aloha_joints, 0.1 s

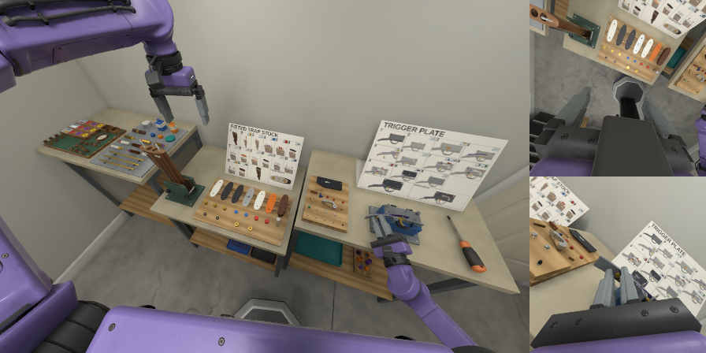R joints 133 130 6 119 86 -31 -78, 454 -372 942, 100 7 0, 4 -62 78, 14. L joints 151 25 28 76 0 -106 52, 545 263 1257, 0 0 -100, 0 -100 0, 94. Torso joints 817. Base. Camera 127 7 1528, 64 6 -77, 9 -100 0
[2.643, 0.429, 0.495, 1.325, 0.002, -1.846, 0.908, 1.00, 2.314, 2.261, 0.113, 2.086, 1.497, -0.548, -1.356, 0.15, 0.817, 0.000, 0.000, 0.000]

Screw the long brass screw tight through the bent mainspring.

[2.643, 0.430, 0.494, 1.328, 0.000, -1.843, 0.907, 1.00, 2.316, 2.271, 0.116, 2.084, 1.483, -0.534, -1.950, 0.15, 0.818, 0.000, 0.000, 0.000]
